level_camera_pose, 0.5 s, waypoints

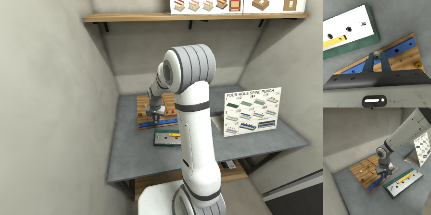R -36 586 519, 0 100 0, -97 0 25, 17. Base. Camera 692, 0 67 74, 100 0 0
R491647380500600500403500525017 B500500500

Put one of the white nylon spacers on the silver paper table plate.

R494644361500600500403500525007
